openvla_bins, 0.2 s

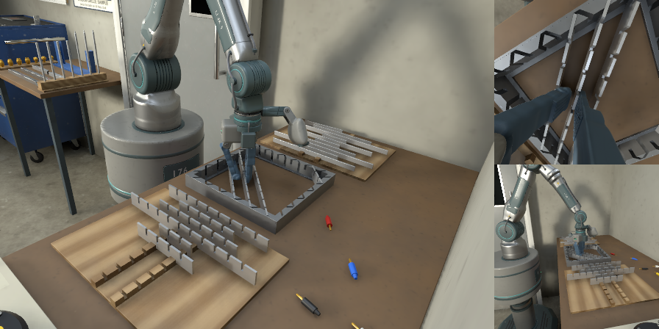R -6 30 845, -4 88 47, 99 -1 11, 11. Base. Camera 1273, 6 -88 -47

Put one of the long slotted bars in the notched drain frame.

129 118 122 127 127 129 31 128 128 128
